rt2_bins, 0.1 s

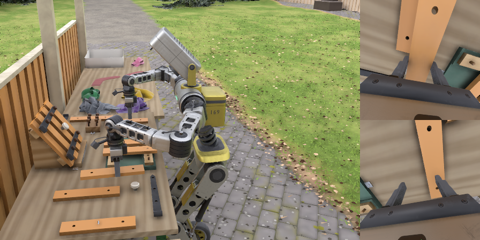R 357 -322 70, 0 1 -100, 1 -100 -1, 75. L 400 352 79, 0 0 -100, 9 -100 0, 55. Base. Camera 297 1657 818, -11 -92 -37, -99 12 1

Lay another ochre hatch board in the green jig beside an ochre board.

0 129 117 124 128 128 128 81 121 112 130 128 128 127 150 128 128 128
